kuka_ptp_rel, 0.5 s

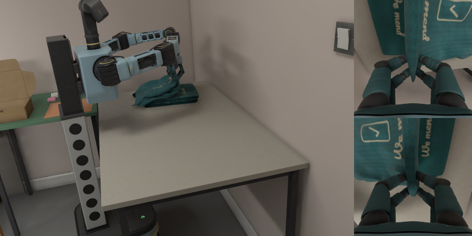R joints 96 -5 -89 62 -84 88 -97, 489 106 154, 2 9 -100, 96 -27 -1, 2, tips 19 -11 129, 19 8 129, -19 9 129, -19 -9 129. L joints 97 50 -91 80 93 -96 14, 546 307 154, 0 1 -100, -96 27 0, 3, tips 18 10 128, 19 -9 128, -19 -9 129, -19 10 129. Torso joints 615. Base. Camera -127 -1589 643, 31 87 -38, 93 -37 -9

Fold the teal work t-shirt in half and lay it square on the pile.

R: PTP_REL {A1 -3.05, A2 -0.34, A3 -1.18, A4 -5.81, A5 -1.55, A6 -3.66, A7 -5.61}
R: GRIP(0.0)
L: PTP_REL {A1 -2.91, A2 -6.49, A3 -0.57, A4 -9.24, A5 -1.94, A6 3.07, A7 -2.44}
L: GRIP(0.0)
